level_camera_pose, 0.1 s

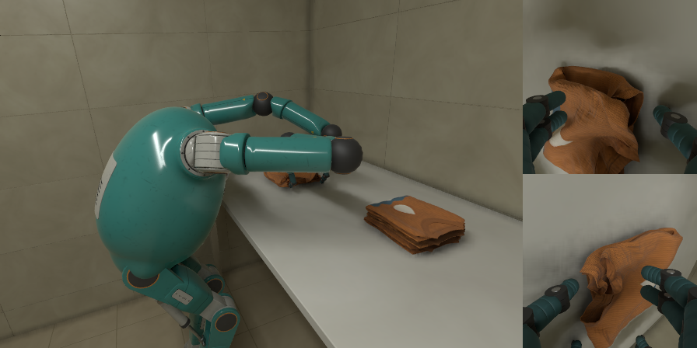R 77 438 1153, -1 76 65, -39 -60 70, 65, tips 0 -42 146, 12 41 146, -12 41 147. L 208 438 1212, -13 78 61, 36 61 -71, 92, tips 0 55 146, 12 -54 147, -12 -54 147. Base. Camera 490, -2 34 94, 100 5 0
R519610538499576565461440570065t500500500i500500500m500500500 L552610553487578561536561429092t500500500i500500500m500500500 B500500500

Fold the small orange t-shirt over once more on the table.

R520610536500579561460444573066 L553610551489581557537557426093m500499500
